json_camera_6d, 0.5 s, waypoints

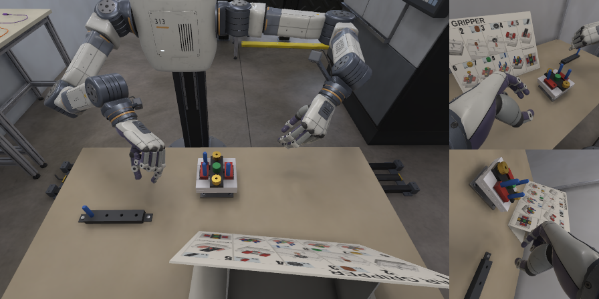R -193 66 566, -13 97 19, 98 16 -15, 14, tips 15 26 124, 15 67 126, 7 43 74, -10 41 66, -22 39 59. L 168 -41 634, -57 44 69, 23 -72 65, 32, tips 15 -23 124, 24 -71 125, 6 -71 125, -10 -40 66, -21 -39 59. Camera 607, 1 -67 -74
{"right": {"position": [-0.193, 0.066, 0.566], "rotation": [0.178, -0.166, 0.970, 0.975, 0.163, -0.151], "gripper": 0.014, "thumb": [0.015, 0.026, 0.124], "index": [0.015, 0.067, 0.126], "middle": [0.007, 0.043, 0.074], "ring": [-0.010, 0.041, 0.066], "little": [-0.022, 0.039, 0.059]}, "left": {"position": [0.168, -0.041, 0.634], "rotation": [-0.788, -0.534, -0.307, 0.235, -0.721, 0.652], "gripper": 0.032, "thumb": [0.015, -0.023, 0.124], "index": [0.024, -0.071, 0.125], "middle": [0.006, -0.071, 0.125], "ring": [-0.010, -0.040, 0.066], "little": [-0.021, -0.039, 0.059]}}

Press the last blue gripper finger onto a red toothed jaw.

{"right": {"position": [-0.345, 0.126, 0.570], "rotation": [0.476, -0.062, 0.877, 0.796, 0.455, -0.400], "gripper": 0.014, "thumb": [0.015, 0.026, 0.124], "index": [0.015, 0.067, 0.126], "middle": [0.007, 0.043, 0.074], "ring": [-0.010, 0.041, 0.066], "little": [-0.021, 0.039, 0.059]}, "left": {"position": [0.168, -0.041, 0.634], "rotation": [-0.788, -0.534, -0.307, 0.235, -0.721, 0.652], "gripper": 0.032, "thumb": [0.015, -0.023, 0.124], "index": [0.024, -0.071, 0.125], "middle": [0.006, -0.071, 0.125], "ring": [-0.010, -0.040, 0.066], "little": [-0.021, -0.039, 0.059]}}
